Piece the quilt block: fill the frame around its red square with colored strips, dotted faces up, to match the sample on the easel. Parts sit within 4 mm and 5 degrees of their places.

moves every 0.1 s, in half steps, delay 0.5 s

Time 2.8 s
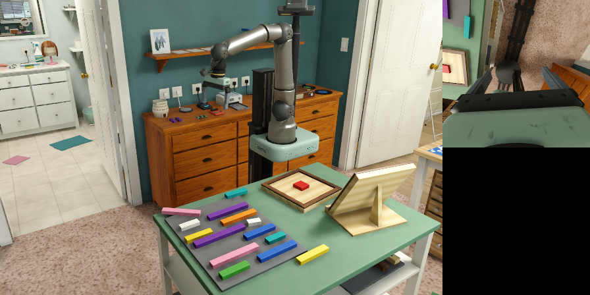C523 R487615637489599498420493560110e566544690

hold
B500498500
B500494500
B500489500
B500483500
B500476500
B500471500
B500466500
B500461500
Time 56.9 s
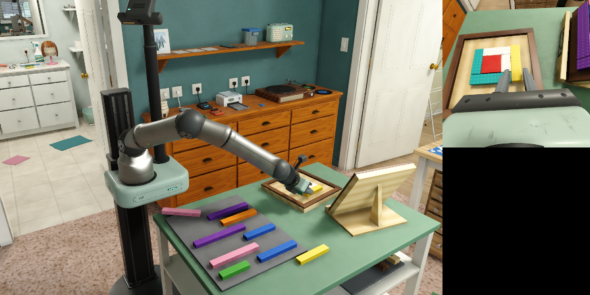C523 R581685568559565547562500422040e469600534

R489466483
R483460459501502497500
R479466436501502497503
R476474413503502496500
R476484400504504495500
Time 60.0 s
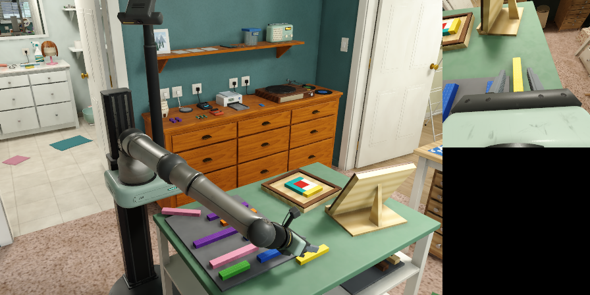C523 R564683481572553545553500415046e455630512

R504510503
hold
hold
hold
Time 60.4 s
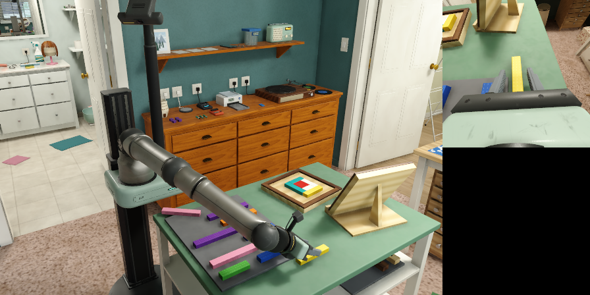C523 R567688483571554545553500415046e458635513

R500500500500500500476
hold
hold
hold
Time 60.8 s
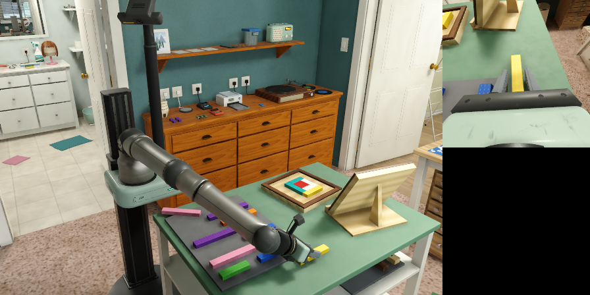C523 R568691483572554544553500415036e459637514

hold
hold
R500480500
R501458502
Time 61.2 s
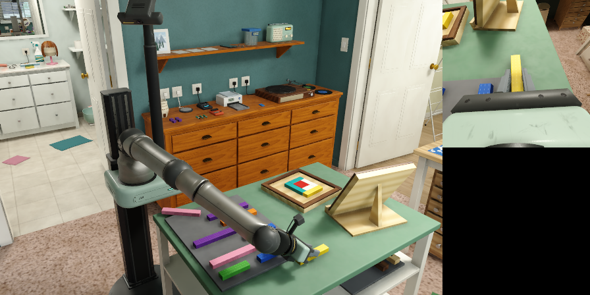C523 R568690483572554544553500415023e459637514

R501440511500506500500
R502432524500514500500
R497442538500524500500
R499462548500532500500
R498476556500536500500
R498484560500538500500
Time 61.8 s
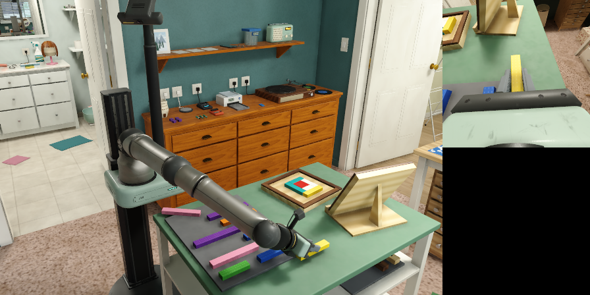C523 R568684484572554544552500415023e458633514

R499490562500538500500
R498494564500538500500
R499494566501536502500
R502494567501536502500e502480512
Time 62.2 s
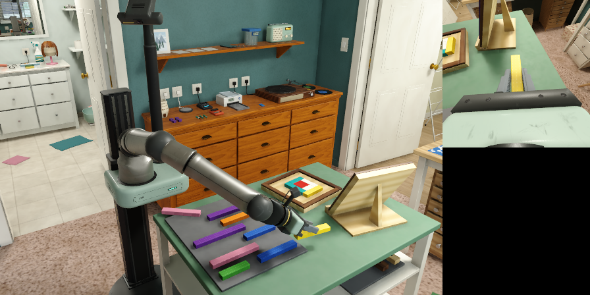C523 R568673492580553528533499406023e447610512

R505496572500538500500e516486517
R506494574500538500500e530488522
R508494578498538501500e547488534
R509498581498538501500e562490544
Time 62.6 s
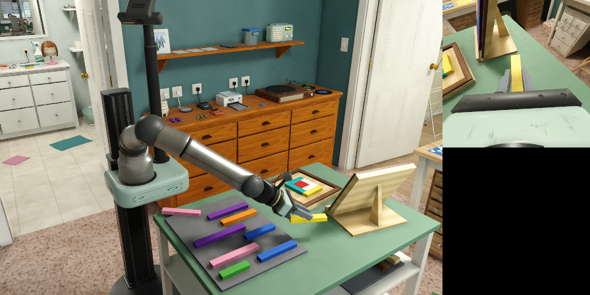C523 R568671507584553503504500400023e440597513

R515500587500538500500e575496555
R520500592500538500500
R526500595500538500500
R531502597498536501500
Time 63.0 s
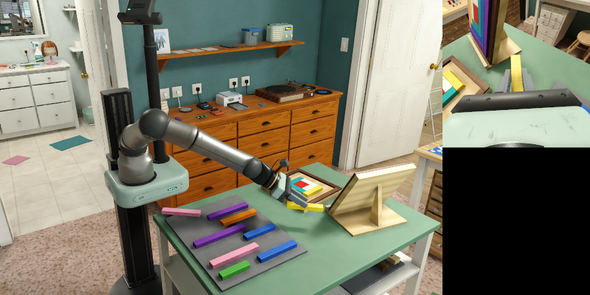C523 R569670523582554480476500403023e443594517

R534504597498532501500
R537504598499530498500
R540506596499526498500
R545508596500522500500
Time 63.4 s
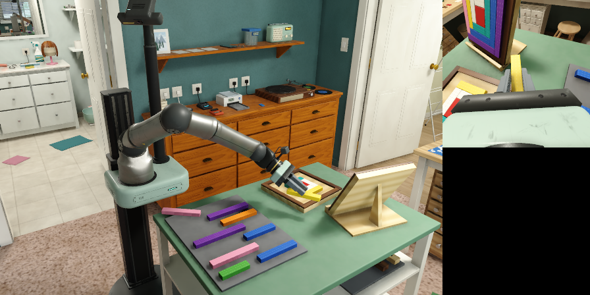C523 R573670545571554455446500416023e463593533

R547508595500518500500
R547512593500514500500
R542520578500508500500
R531528558
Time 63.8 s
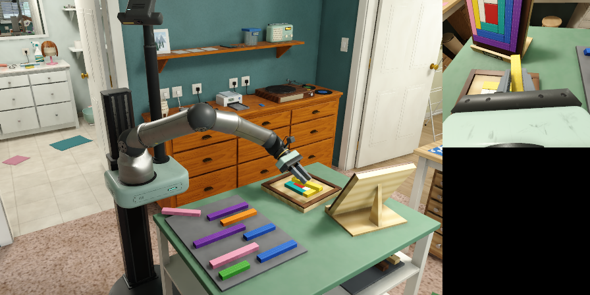C523 R580670564560553441430500429023e477598547

R518530533499500498500
R508530514
R501520502
R500510500
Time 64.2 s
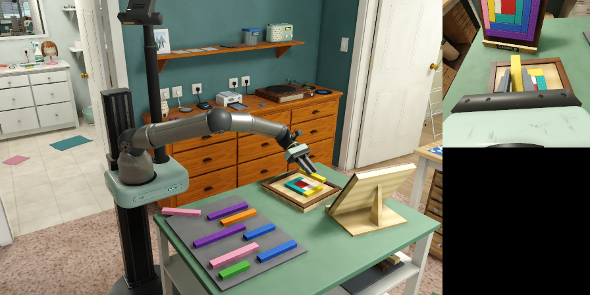C523 R590673585552554434421500438023e491609570

R500504500
hold
hold
hold
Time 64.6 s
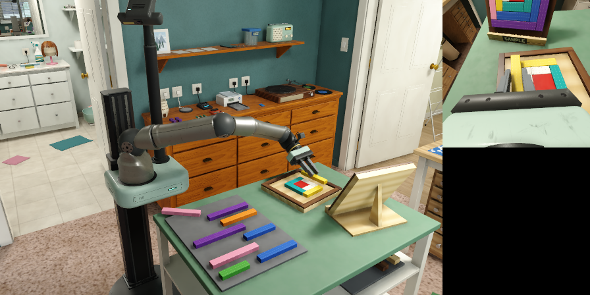C523 R593680591552553433421500439023e495617579

hold
R500500500
R500502500
R500506500
R500508500500502500500
R500510500
R499510498
R499508498e500510491
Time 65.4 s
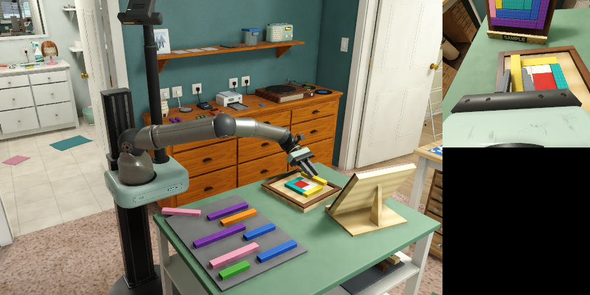C523 R593680591552553433421500439023e495618579

R497510499e501510493
R499510498
hold
R500500500500500500517
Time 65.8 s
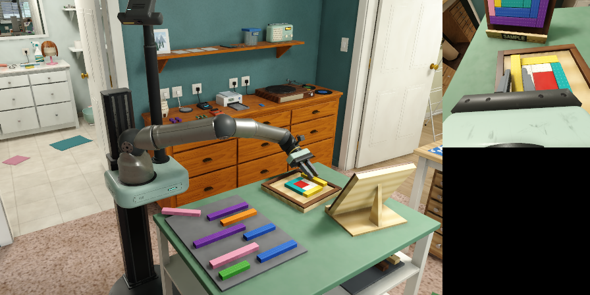C523 R593682591551553433420500439023e496619580

hold
hold
hold
hold
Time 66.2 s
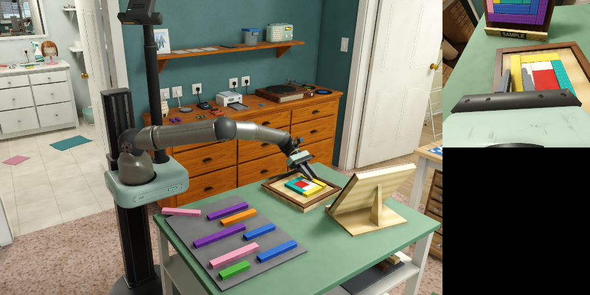C523 R593684591551553433420500439023e496621579

hold
R495484503
R488466504500498500500
R475458486501490502500
R461464464503482501500
R450472445503474501500
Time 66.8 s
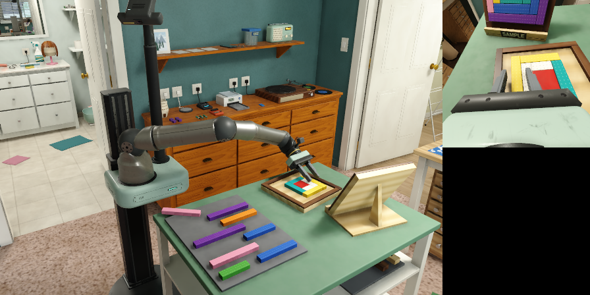C523 R593684591551553433420500439040e496621579

R446482438502468504500
R444490433502466504500
R444494433502464504503
R446496434502464504500e417458404
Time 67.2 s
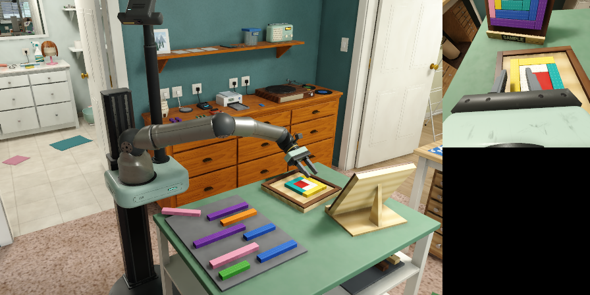C523 R590678590553554435423500437040e494615575

R446496434502464504500e413466410
R446496434502466504500
R446498434502464504500
R448498433502464504500
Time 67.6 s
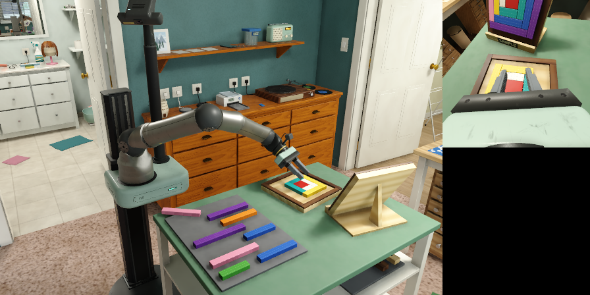C523 R579674577566555449439500421040e481600553

R445498432502464504500
R446500434500464504500
R445502432500464504500
R447500431500464504500
